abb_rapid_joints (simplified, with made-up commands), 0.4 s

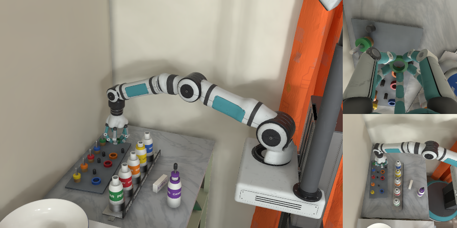R joints 14 70 44 0 65 -152, 777 -183 69, 2 -1 -100, -74 67 -2, 34, tips 0 -26 146, 22 -7 145, 14 19 145, -15 20 146, -26 -8 146. Torso joints 757. Base. Camera 139 1166 995, 23 -85 -46, -96 -28 4
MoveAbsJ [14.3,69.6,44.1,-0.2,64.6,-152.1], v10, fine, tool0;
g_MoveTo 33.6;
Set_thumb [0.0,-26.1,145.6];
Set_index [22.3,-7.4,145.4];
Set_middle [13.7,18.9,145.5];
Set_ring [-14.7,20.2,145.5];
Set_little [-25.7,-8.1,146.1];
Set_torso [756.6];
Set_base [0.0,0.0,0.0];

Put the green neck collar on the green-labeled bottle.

MoveAbsJ [8.8,55.3,64.1,-0.4,59.2,-146.6], v300, fine, tool0;
g_MoveTo 18.6;
Set_thumb [0.0,-17.3,141.9];
Set_index [9.2,-2.7,139.1];
Set_middle [5.2,7.9,138.9];
Set_ring [-6.7,9.2,139.5];
Set_little [-10.7,-3.6,139.5];
Set_base [0.0,0.1,0.0];
